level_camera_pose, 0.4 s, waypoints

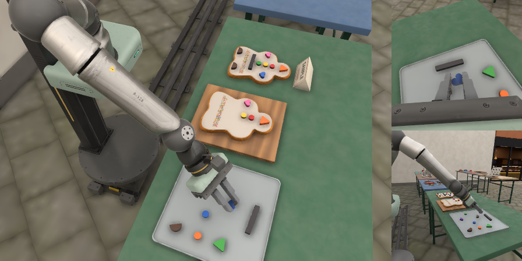R 92 715 279, 57 68 -45, -62 0 -79, 20. Camera 783, 0 82 57, 100 -1 0
R523679320557568455438500421020

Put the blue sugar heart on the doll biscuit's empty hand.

R528671340548568445424500435015
